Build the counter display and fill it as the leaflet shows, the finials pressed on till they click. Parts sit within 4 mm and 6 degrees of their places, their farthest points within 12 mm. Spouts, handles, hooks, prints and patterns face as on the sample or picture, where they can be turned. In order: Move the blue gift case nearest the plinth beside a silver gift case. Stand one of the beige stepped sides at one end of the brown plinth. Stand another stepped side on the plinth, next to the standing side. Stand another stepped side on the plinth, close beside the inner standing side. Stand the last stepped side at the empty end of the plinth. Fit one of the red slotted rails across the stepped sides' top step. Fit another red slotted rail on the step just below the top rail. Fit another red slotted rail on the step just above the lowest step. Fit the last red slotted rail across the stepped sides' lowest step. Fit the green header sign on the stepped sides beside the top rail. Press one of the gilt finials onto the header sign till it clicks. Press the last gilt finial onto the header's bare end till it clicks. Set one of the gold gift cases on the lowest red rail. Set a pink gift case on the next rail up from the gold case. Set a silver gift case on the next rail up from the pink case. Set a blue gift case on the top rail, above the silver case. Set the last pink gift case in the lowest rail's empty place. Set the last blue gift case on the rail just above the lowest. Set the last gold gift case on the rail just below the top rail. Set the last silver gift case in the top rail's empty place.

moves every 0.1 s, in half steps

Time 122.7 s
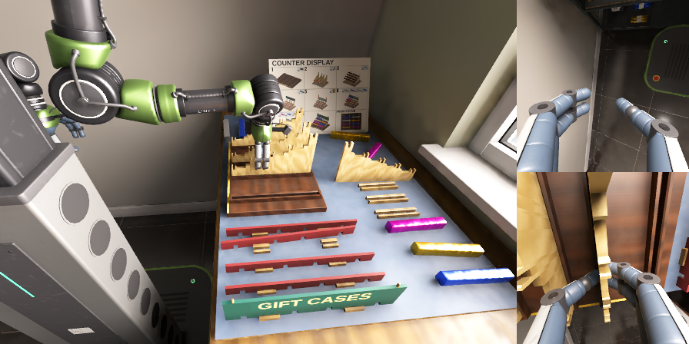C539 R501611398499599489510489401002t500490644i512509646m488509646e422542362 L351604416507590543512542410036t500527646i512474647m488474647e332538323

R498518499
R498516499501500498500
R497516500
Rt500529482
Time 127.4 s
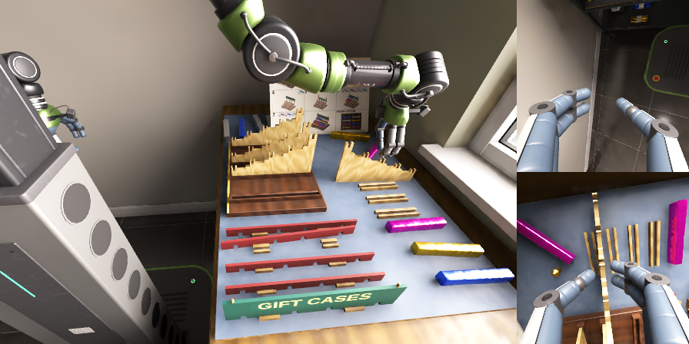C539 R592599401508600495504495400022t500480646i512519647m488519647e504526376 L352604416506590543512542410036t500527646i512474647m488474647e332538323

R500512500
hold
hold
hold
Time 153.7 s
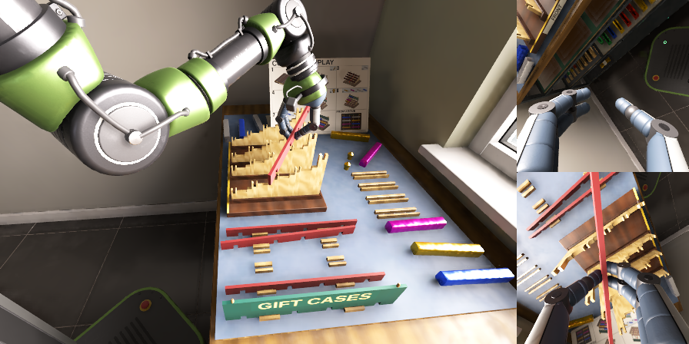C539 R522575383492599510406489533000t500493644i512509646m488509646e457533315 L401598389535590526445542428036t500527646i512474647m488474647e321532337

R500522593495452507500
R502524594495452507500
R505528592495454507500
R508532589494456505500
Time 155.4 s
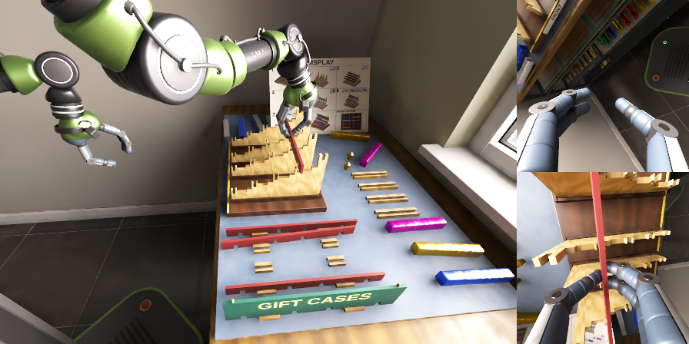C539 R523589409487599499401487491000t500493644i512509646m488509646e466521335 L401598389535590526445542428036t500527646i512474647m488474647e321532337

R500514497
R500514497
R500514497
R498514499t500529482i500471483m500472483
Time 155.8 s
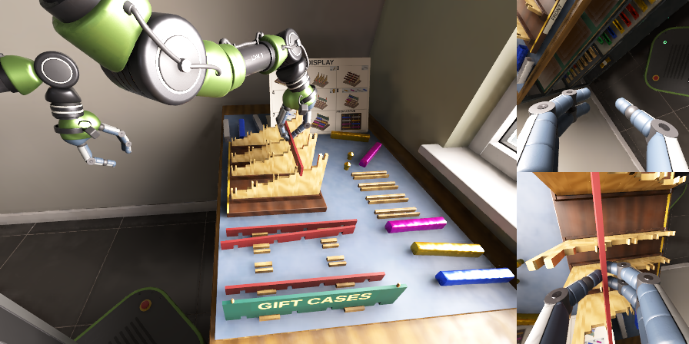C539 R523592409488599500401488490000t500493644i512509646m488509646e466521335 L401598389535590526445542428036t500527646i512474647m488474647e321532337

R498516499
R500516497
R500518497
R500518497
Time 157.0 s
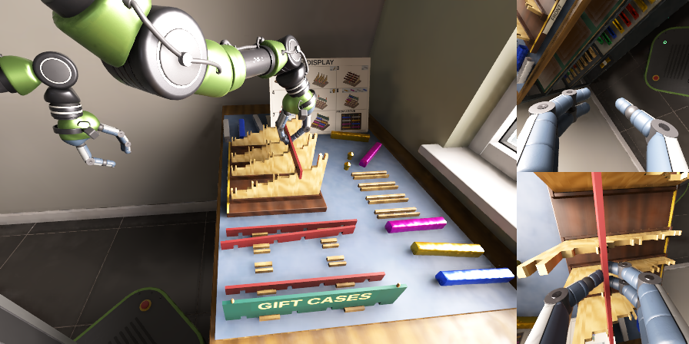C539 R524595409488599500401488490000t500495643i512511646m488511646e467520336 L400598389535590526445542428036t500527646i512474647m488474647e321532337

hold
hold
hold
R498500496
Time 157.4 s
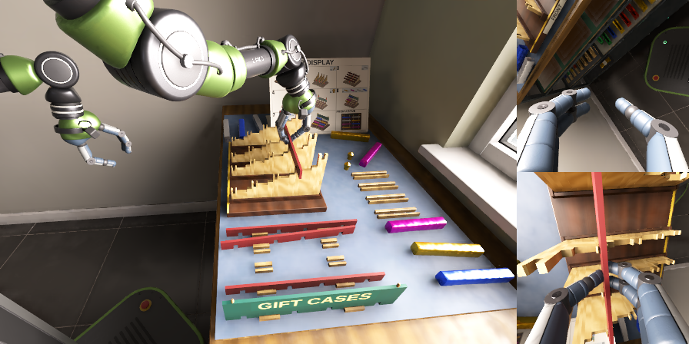C539 R524595409487599500401488490000t500495643i512511646m488511646e467520336 L401598389535590526445542428036t500527646i512474647m488474647e321532337

R498498496500502497500
R498492496
R498488496501502496500
R498482496505500496500
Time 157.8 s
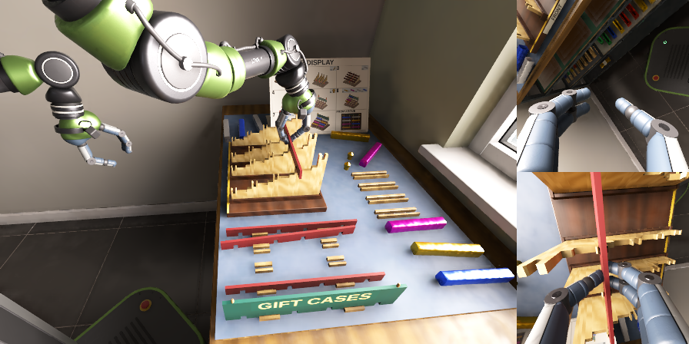C539 R524594409489599500401489491000t500495643i512511646m488511646e466521336 L401598389535590526445542428036t500527646i512474647m488474647e321532337

R499480494510500497500
R499478494513500499500
R499484494512500501500
R498494496
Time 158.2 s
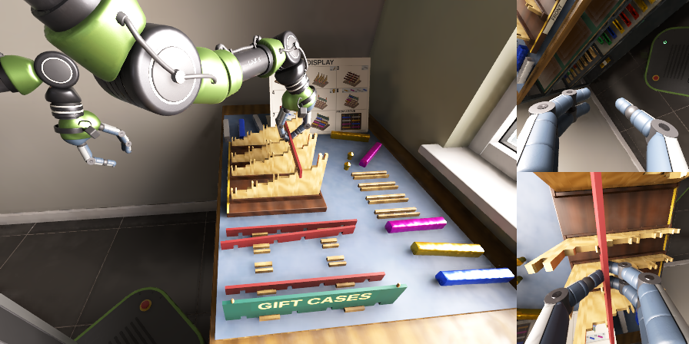C539 R523592408490599505401490491000t500495643i512511646m488511646e465524332 L401598389535590526445542428036t500527646i512474647m488474647e321532337

R500506497t500529480m500473485
R498512499
R498516499
R498516499
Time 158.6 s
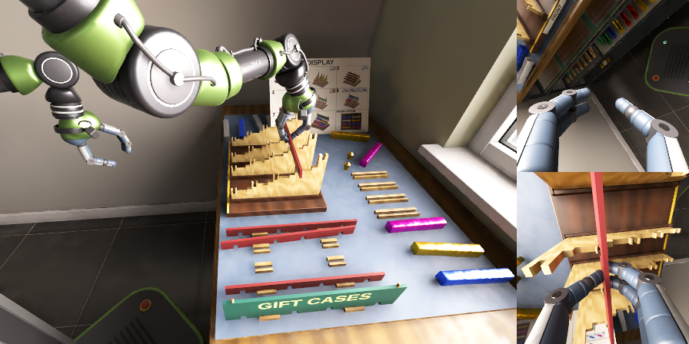C539 R523593408489599507401490490000t500495643i512511646m488511646e465524332 L401598389535590526445542428036t500527646i512474647m488474647e321532337

R498516499
R500516497
R500518497
R500520497
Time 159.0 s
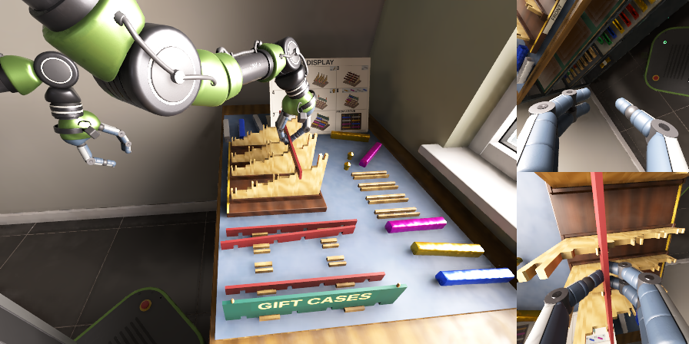C539 R524595408489599507401490490000t500495643i512511646m488511646e465523332 L401598389535590526445542428036t500527646i512474647m488474647e321532337

R500520497
R498522496
R498522496
R498524496
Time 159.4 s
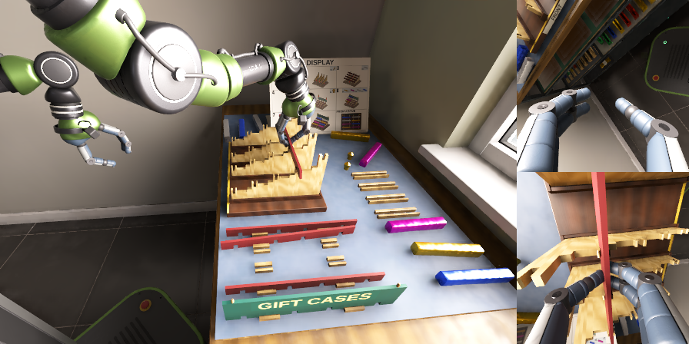C539 R524597409489599507401490490000t500496642i512511646m488511646e466523333 L401598389535590526445542428036t500527646i512474647m488474647e321532337

R496526495
R496530495
R497532493
hold
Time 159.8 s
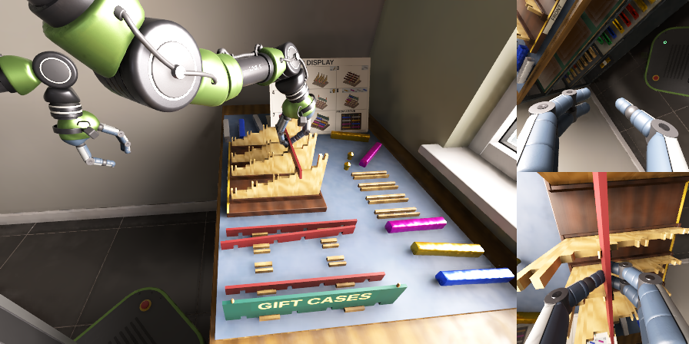C539 R524597409490599507401490490000t500497641i512512647m488512646e466522333 L400598388535590526445542428036t500527646i512474647m488474647e321532337

R502500501
Rt500526483m500471485
hold
R500500500501500498500
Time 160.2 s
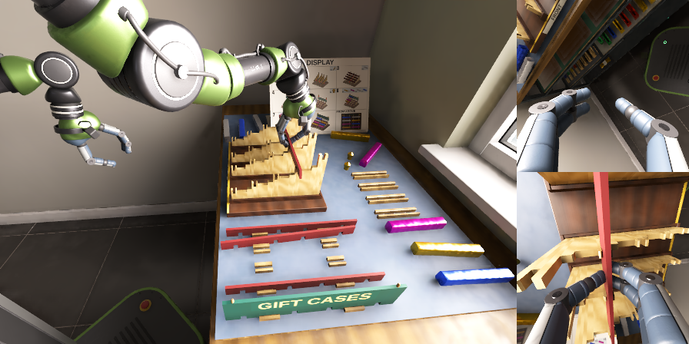C539 R524597409489599506401489490000t500497641i512513647m488513647e466522333 L401598389535590526445542428036t500527646i512474647m488474647e321532337

hold
hold
R501502498502500501500
R501500498500500507500
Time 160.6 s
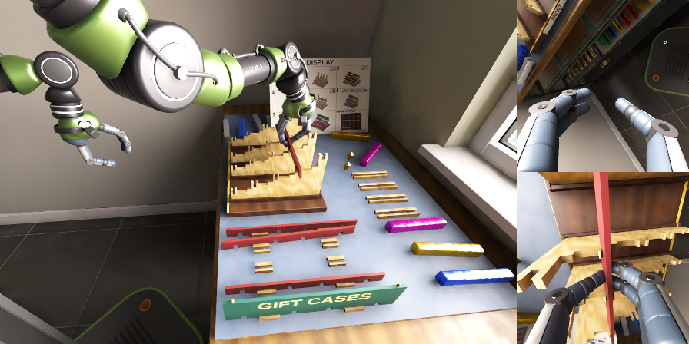C539 R524597409489599507401490490000t500497641i512512647m488513647e466523333 L401598389535590526445542428036t500527646i512474647m488474647e321532337

R501498498499500512500
R501496498500500514500
R502496501501500513500
R500496503
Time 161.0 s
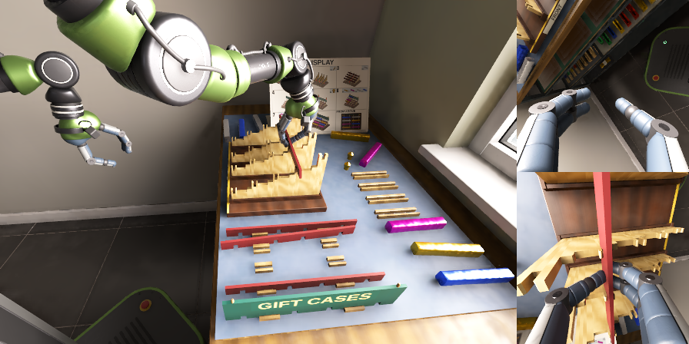C539 R524597409482598506402483490000t500498641i512513647m488513647e468521334 L401598389535590526445542428036t500527646i512474647m488474647e321532337

R499498504
R499502504502500501500
R500506503504500501500
R500512500507500500500
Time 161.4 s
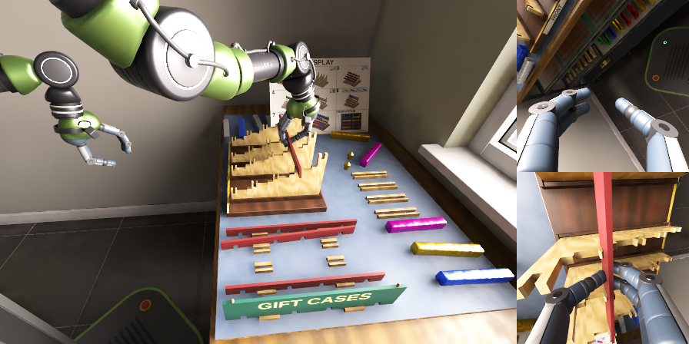C539 R524597409480598507402481490000t500498641i512513647m488513647e470520335 L401598389535590526445542428036t500527646i512474647m488474647e321532337

R501516496507500500500
R500520493507500500500
R499524492
R499528492504500501500t500524484i500469483m500469483
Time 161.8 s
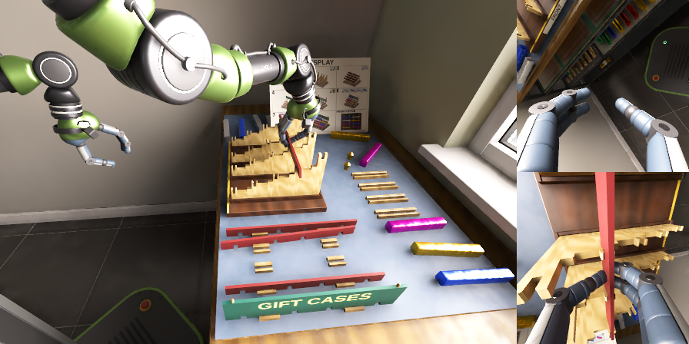C539 R524598409480597511402481489000t500499640i512513647m488514647e469520334 L400598388535590526445542428036t500527646i512474647m488474647e321532337

R499530492t500525484m500470484
R499530492
R503500500
hold
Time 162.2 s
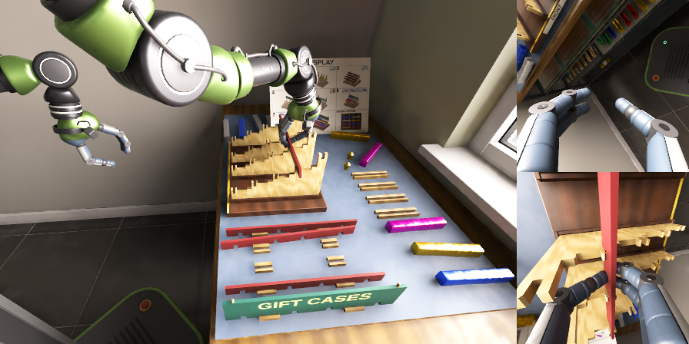C539 R525598409479597512403481489000t500500639i512514647m488515647e470521333 L400598388535590526445542428036t500527646i512474647m488474647e321532337

hold
hold
hold
hold
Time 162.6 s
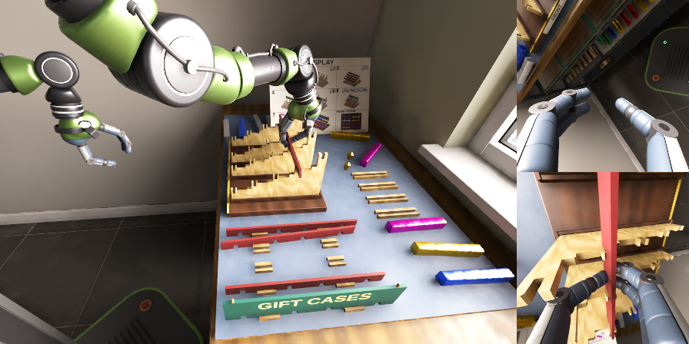C539 R525598410479597511403480489000t500500640i512514648m488515647e469521333 L401598389535590526445542428036t500527646i512474647m488474647e321532337

hold
R501502498499500504500
R501500498500500510500
R501500498500500514500
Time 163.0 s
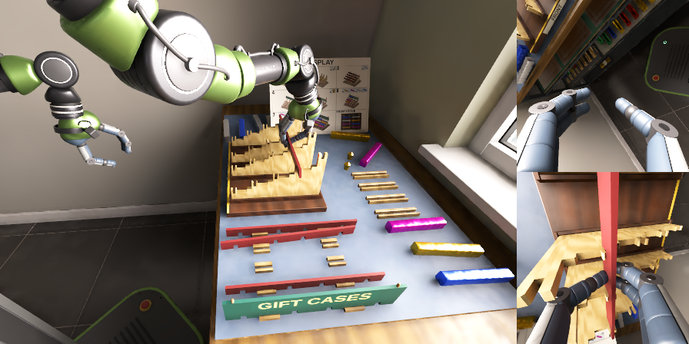C539 R525598410477597511403478489000t500500640i512514648m488515647e470520334 L401598389535590526445542428036t500527646i512474647m488474647e321532337

R501498498500500514500
R500498497499500512500
R501498496
R501502496503500502500
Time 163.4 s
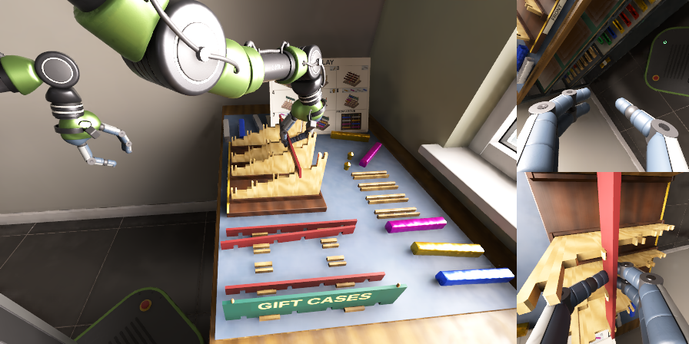C539 R525598410470595510405471489000t500500640i512514648m488515648e473518336 L401598389535590526445542428036t500527646i512474647m488474647e321532337

R499506494
R499510494507500500500
R499514494507500500500
R499520494507500500500
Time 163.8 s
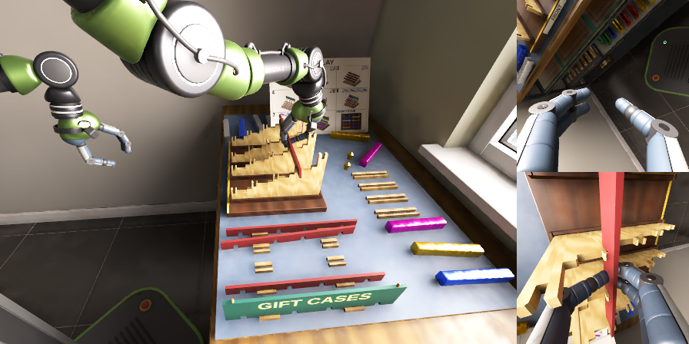C539 R525598409470594513405471488000t500501639i512514648m488515648e473518335 L400598389535590526445542428036t500527646i512474647m488474647e321532337

R499524494507500500500t500522486m500467483
R499528494
R497532493
R503502500
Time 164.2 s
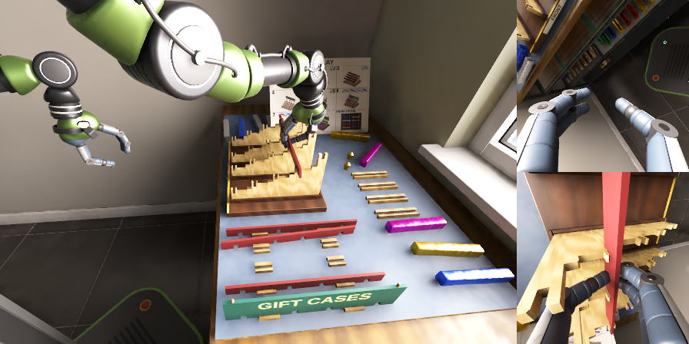C539 R525599409470594517405472487000t500502638i512516648m488516648e474519334 L400598388535590526445542428036t500527646i512474647m488474647e321532337

hold
R502500501
hold
hold
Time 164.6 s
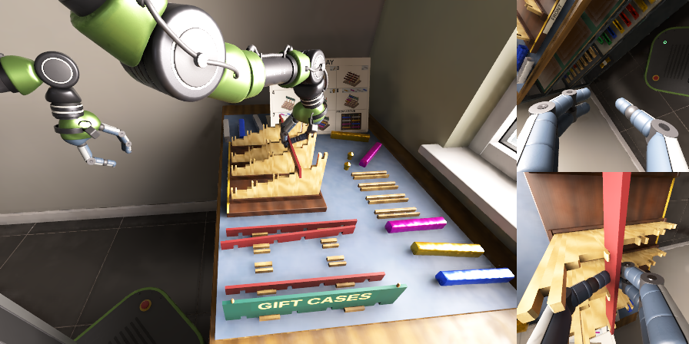C539 R525598410469594516405471487000t500503639i512516648m488517648e473519334 L401598389535590526445542428036t500527646i512474647m488474647e321532337

hold
hold
R501502498500500503500
R501500498500500507500
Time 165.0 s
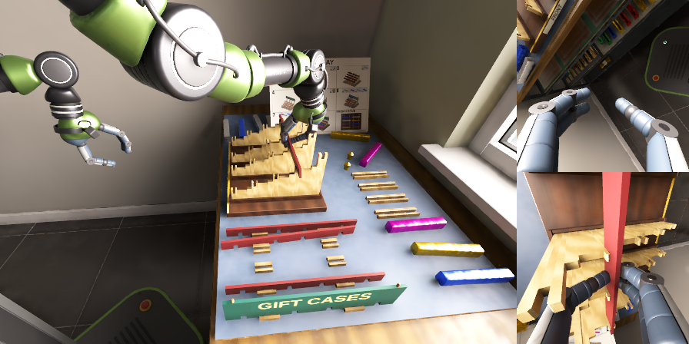C539 R525598410468594516405470487000t500502639i512516648m488516648e473519334 L401598389535590526445542428036t500527646i512474647m488474647e321532337

R501500498499502512500
R501498498500502514500
R501498496501502513500
R501498491
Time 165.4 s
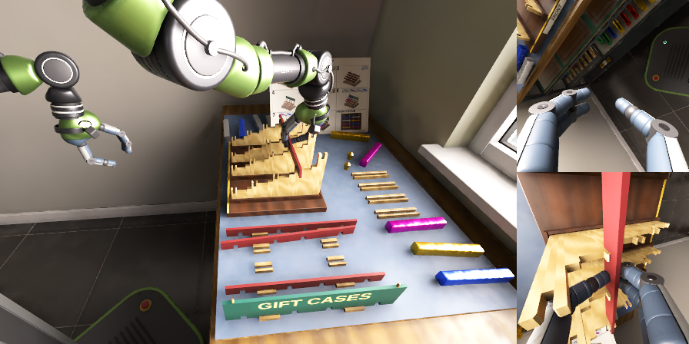C539 R525598409462591516408463488000t500502639i512515648m488516649e476516335 L401598389535590526445542428036t500527646i512474647m488474647e321532337

R501498488
R501502488502500501500
R500506493504500501500
R500510497
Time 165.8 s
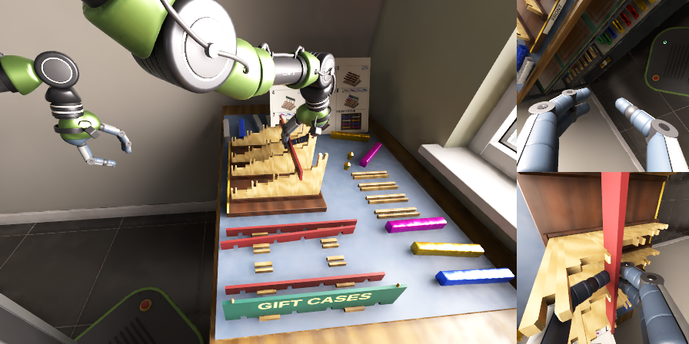C539 R526599408461590517408463487000t500502639i512515648m488516649e477517335 L401598389535590526445542428036t500527646i512474647m488474647e321532337

R498512499507500500500
R500514500507500500500
R500514500
R498516499
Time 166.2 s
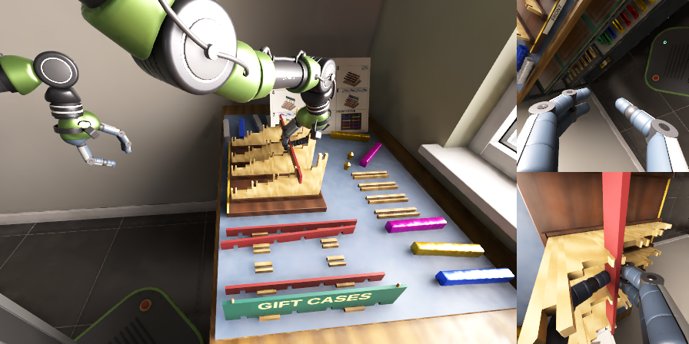C539 R526600409460590520408463485000t500503639i512516648m488517649e477517334 L400598388535590526445542428036t500527646i512474647m488474647e321532337

R500518497
R500518497500502500500
hold
R498518499500502500500
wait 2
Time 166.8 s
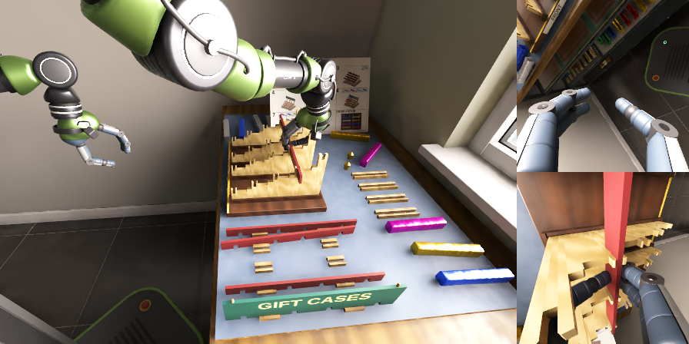C539 R526601409460590520408463485000t500503638i512516648m488517649e478516334 L400598388535590526445542428036t500527646i512474647m488474647e321532337

R500510497500502503500
R501506496501500506500t500515491i500473488m500473488
R501504496t500505497i500490497m500490497
Rt500499500i500501500m500501500
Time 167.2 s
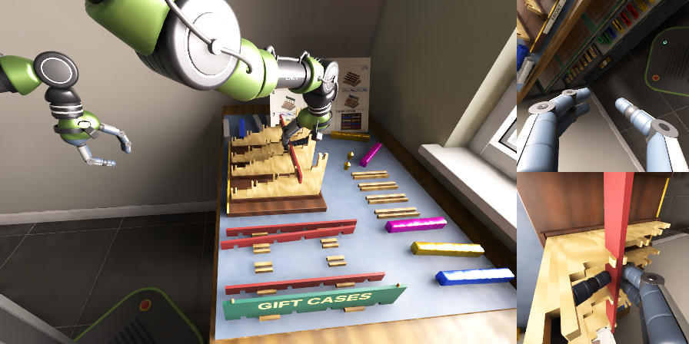C539 R526601409458589520409461485000t500503638i512517649m488518649e478516334 L400598389535590526445542428036t500527646i512474647m488474647e321532337

Rt500498500i500502500m500502500
Rt500496500i500502499m500502499
Rt500496501i500502499m500502499
Rt500496501i500502499
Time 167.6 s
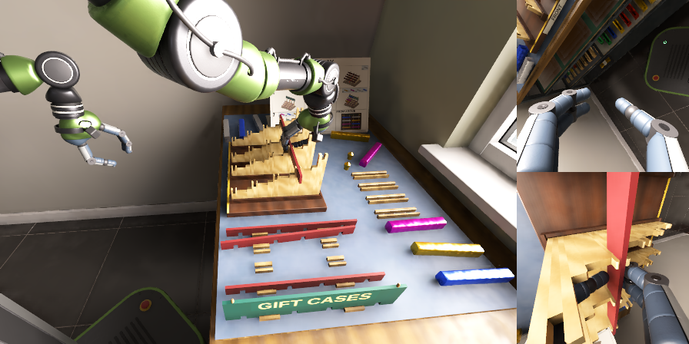C539 R526601408458588520409460485005t500499639i512521648m488522649e478516334 L401598389535590526445542428036t500527646i512474647m488474647e321532337

hold
R498496499i500499500
R498486499500502500500i500499500m500499500
R500474500
R498458503499510502500
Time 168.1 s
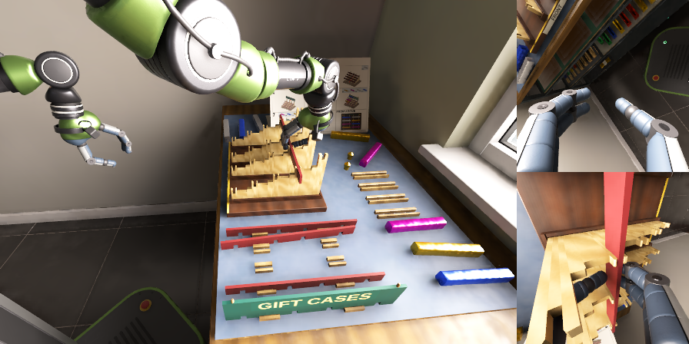C539 R526600408458588521409460486007t500497639i512521648m488522648e478517333 L401598389535590526445542428036t500527646i512474647m488474647e321532337

R494444508496518502500t500501500
R491438516495530504500
R491440520492540504500
R491446523491546506500t500493503i500498499m500497499
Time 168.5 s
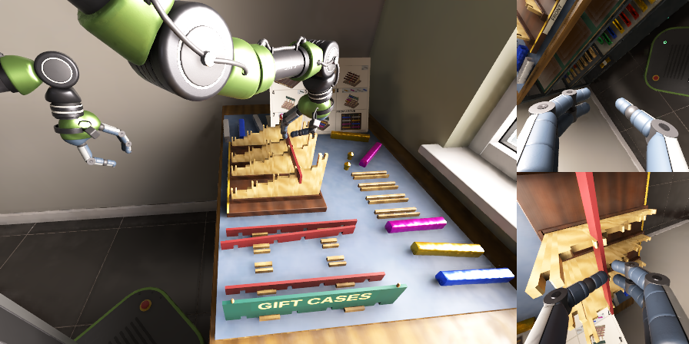C539 R525592410459588524409459496006t500498639i512521648m488522649e475518333 L401598389535590526445542428036t500527646i512474647m488474647e321532337

R491452520490548507500t500488505
R492456514491548509500t500487505i500497499m500497499
R493462507493550507500t500491503m500498499
R492468497494550508500t500495502m500498499
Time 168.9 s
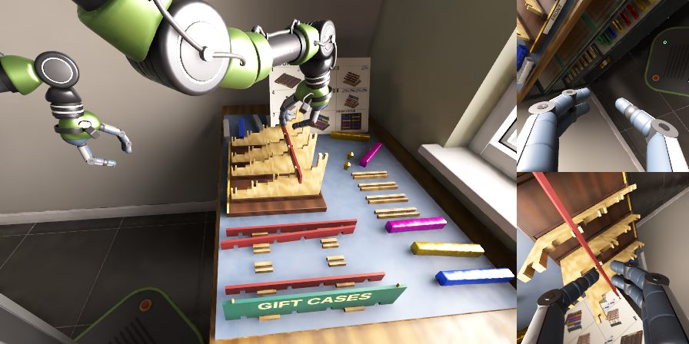C539 R524584414464588530414456526016t500485644i512518647m488519647e474518335 L401598389535590526445542428036t500527646i512474647m488474647e321532337

R491472491494550508500t500497501
R492476484496550509500
R493480478497550508500
R494486471499550509500t500499500
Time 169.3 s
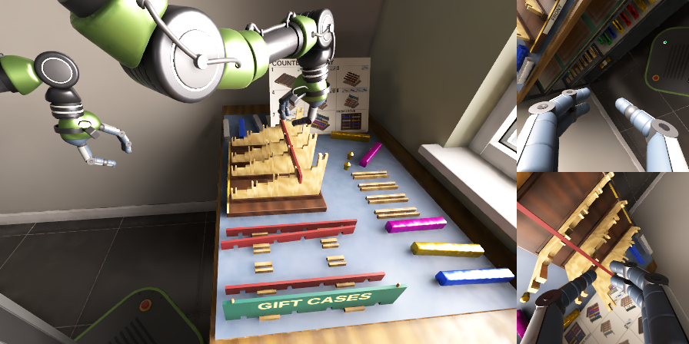C539 R523580412470588538427453550018t500482645i512518647m488518647e473520333 L401598389535590526445542428036t500527646i512474647m488474647e321532337

R496488465499550509500
R495490462500550510500
R494494457501550508500
R495496455501550508500
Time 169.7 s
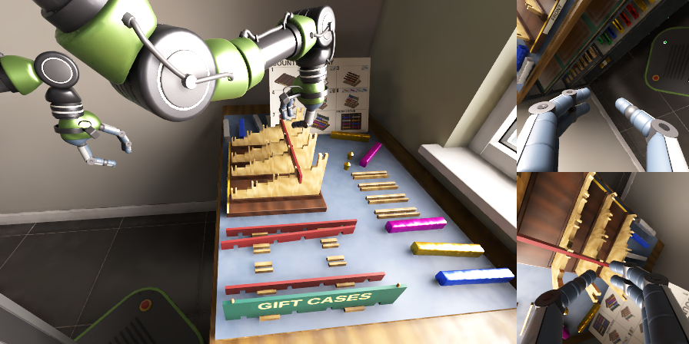C539 R523578407477586545447450568019t500482645i512518647m488518647e470524328 L401598389535590526445542428036t500527646i512474647m488474647e321532337

R495498452503550507500
R495498452503550507500
R496500450503550507500
R497502449503550507500
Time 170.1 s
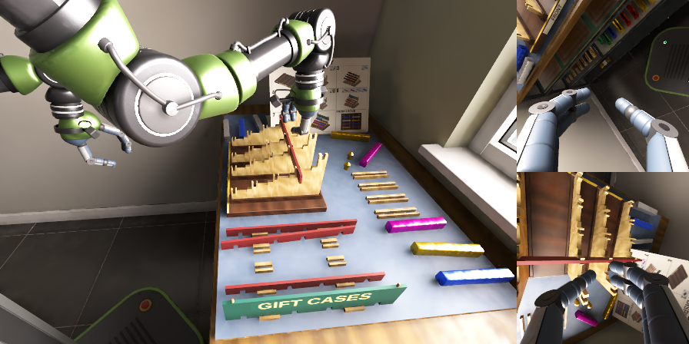C539 R523578399488585551470448580019t500482645i512518647m488518647e466528321 L401598389535590526445542428036t500527646i512474647m488474647e321532337

R497504449503550507500
R497506446502550504500
R497506446502550504500
R498506447502550504500
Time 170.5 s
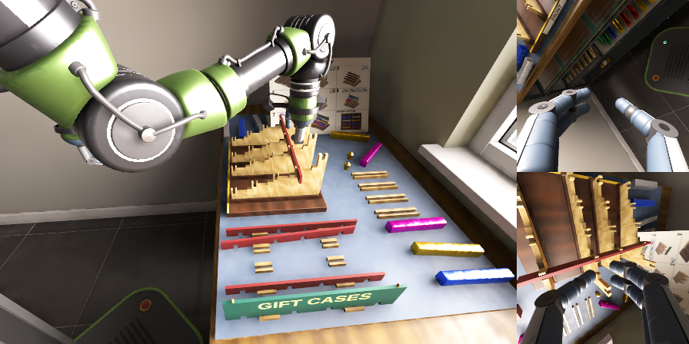C539 R523579391501584554495446584019t500482645i512518647m488518647e462532314 L401598389535590526445542428036t500527646i512474647m488474647e321532337

R497508449504550505500
R497510449503550502500
R497510449503550502500
R499510450503550502500
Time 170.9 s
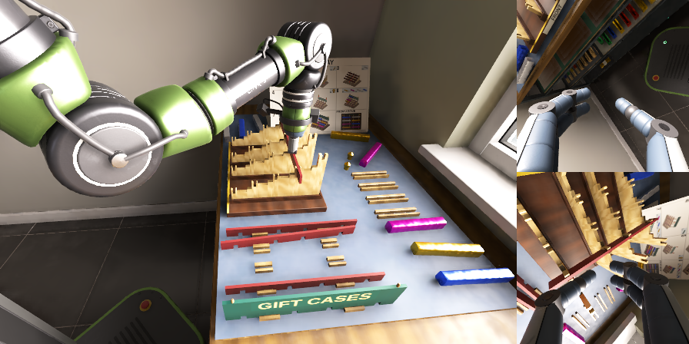C539 R523580383515583554519445581019t500482645i512518647m488518647e457535308 L401598389535590526445542428036t500527646i512474647m488474647e321532337

R499510450502550504500
R499510450502550504500
R500510451500552503500
R500512451500552503500
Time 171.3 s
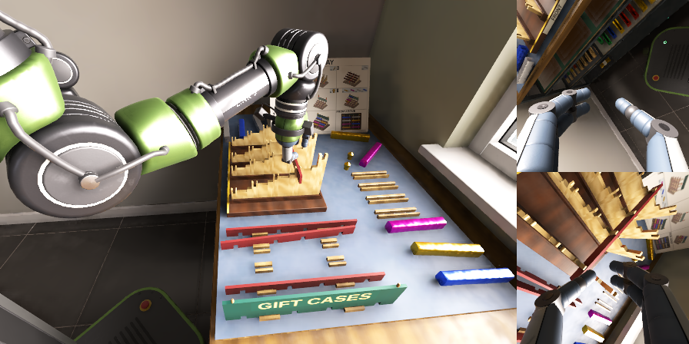C539 R524582376526583549540444573019t500482645i512518647m488518647e452537303 L401598389535590526445542428036t500527646i512474647m488474647e321532337

R501510454500552503500
R499512453499550504500
R500510456501550506500
R500510456501550506500
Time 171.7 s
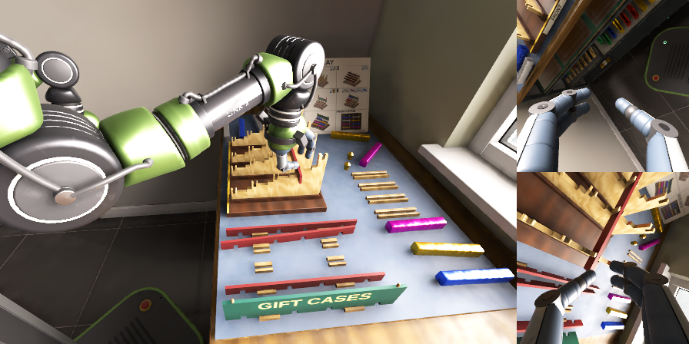C539 R524584367538584539562445556019t500482645i512518647m488518647e449538300 L401598389535590526445542428036t500527646i512474647m488474647e321532337

R501510457501550506500
R500510458501550506500
R500512458500550507500
R500512458500550507500
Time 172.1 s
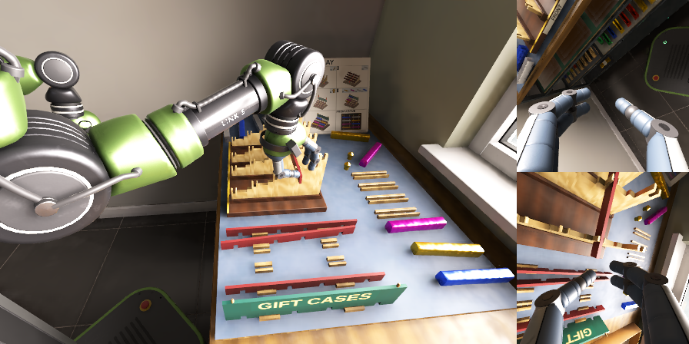C539 R525586361544585529576447539019t500482645i512518647m488518647e447538297 L401598389535590526445542428036t500527646i512474647m488474647e321532337

R502512460500550507500
R501512461500550507500
R502512462501550508500
R501512461503550507500
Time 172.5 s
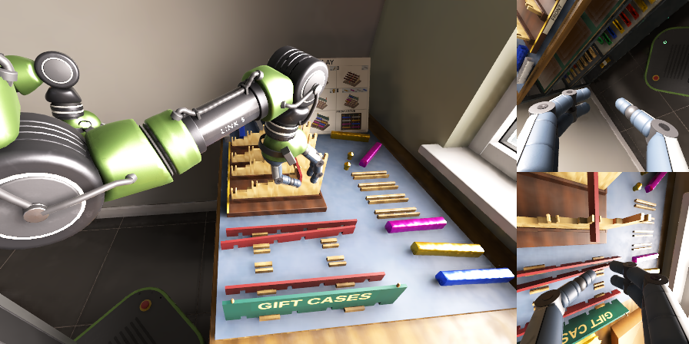C539 R526588354547587514586451513019t500482645i512518647m488518647e446538296 L401598389535590526445542428036t500527646i512474647m488474647e321532337

R501514461503552507500
R499514463503550507500
R501514464504550508500
R501516464504550508500
